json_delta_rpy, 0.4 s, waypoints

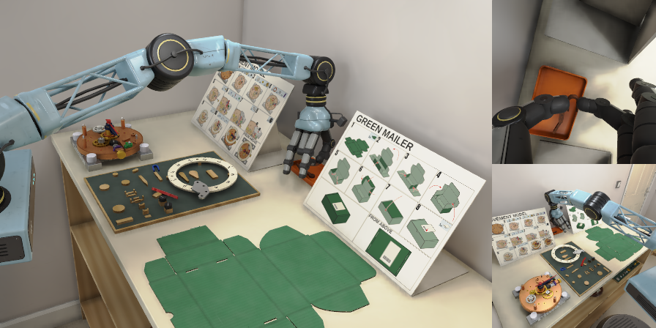R 955 226 64, 0 -23 -97, -89 -44 10, 10, tips 0 -19 158, 30 97 176, 0 15 160, -30 97 176. Base. Camera 290 -1028 804, 29 83 -47, 95 -31 5

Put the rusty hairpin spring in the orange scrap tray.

{"arm": {"position": {"x": 2.0, "y": -13.3, "z": -26.0}, "rotation": {"roll": 0.0, "pitch": 0.0, "yaw": 0.2}, "grip": 0.00, "thumb": {"thumb_x": 0.0, "thumb_y": 5.5, "thumb_z": -3.3}, "index": {"index_x": 0.0, "index_y": 0.3, "index_z": -0.1}, "middle": {"middle_x": 0.0, "middle_y": -9.2, "middle_z": -5.3}, "ring": {"ring_x": 0.0, "ring_y": -0.1, "ring_z": 0.1}}, "base": {"forward": 0.3, "left": 0.1, "turn_left": 0.0}}
